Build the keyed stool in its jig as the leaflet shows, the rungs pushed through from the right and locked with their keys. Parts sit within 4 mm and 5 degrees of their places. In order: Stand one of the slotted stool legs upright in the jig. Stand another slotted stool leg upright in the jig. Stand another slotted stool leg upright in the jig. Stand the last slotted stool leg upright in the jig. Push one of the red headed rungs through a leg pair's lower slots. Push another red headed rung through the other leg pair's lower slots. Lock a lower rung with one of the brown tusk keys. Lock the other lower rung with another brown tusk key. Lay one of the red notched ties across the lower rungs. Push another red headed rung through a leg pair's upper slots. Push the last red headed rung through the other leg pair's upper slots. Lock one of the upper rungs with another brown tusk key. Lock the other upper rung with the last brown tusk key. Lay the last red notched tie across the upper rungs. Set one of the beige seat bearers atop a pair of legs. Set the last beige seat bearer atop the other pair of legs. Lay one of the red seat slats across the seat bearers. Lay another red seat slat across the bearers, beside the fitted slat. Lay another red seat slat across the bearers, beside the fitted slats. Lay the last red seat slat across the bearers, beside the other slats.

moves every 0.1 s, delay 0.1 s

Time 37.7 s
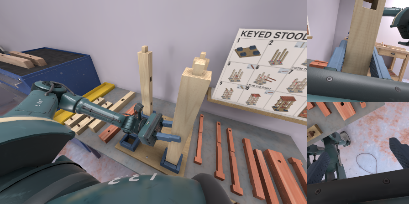C541 R617573224499600499579500439110e594502155 L523568296586465462460502408039e409555320 E525541

L500517499
L500515499
L500512500
L500507500
hold
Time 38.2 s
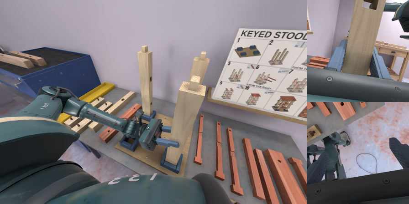C541 R617573224499600499579500439110e594502155 L523576296585464462460502408039e410559320 E525541

hold
L500501500
L500501500500500500522
hold
hold
hold
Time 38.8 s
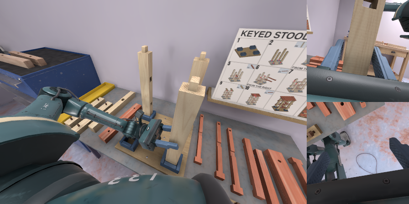C541 R617573224499600499579500439110e594502155 L523576296585465462460502408061e410559320 E525541

hold
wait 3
L486500506
L472500513500500501500
L460502521499499507500
L456505525498497514500
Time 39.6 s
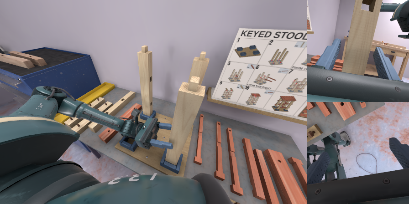C541 R617573224499600499579500439110e594502155 L515576299586466462460501408061e402554315 E525541

L455509529497494520500
L455513533497491525500
L455515538497488527500
L457516540497487527500
L458518543496485527500
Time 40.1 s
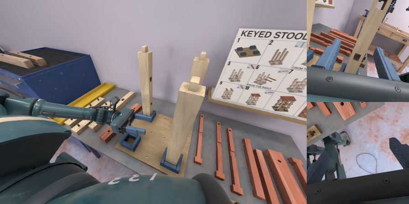C541 R617573224499600499579500439110e594502155 L491582315597501478478483404061e382542291 E525541

L458518545495484527500
L460518545494483526500
L459518546494482526500
L461517546494482525500
L460517548493481525500
